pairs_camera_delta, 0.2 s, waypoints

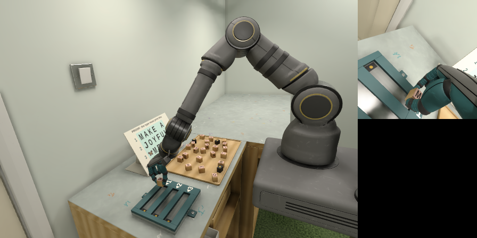R -64 215 637, 18 95 25, -85 2 53, 10, tips 12 25 104, 12 56 105, 6 38 52. Base. Camera 452, -7 -95 -31

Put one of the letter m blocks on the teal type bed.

position x=+0 y=+1 z=+0 rotation rx=+0.0 ry=-0.2 rz=+0.1 grip=-10 thumb thumb_x=+1 thumb_y=+10 thumb_z=-3 index index_x=+2 index_y=-10 index_z=-3 middle middle_x=+0 middle_y=+0 middle_z=+1 | base forward=+0 left=+0 turn_left=+0.0
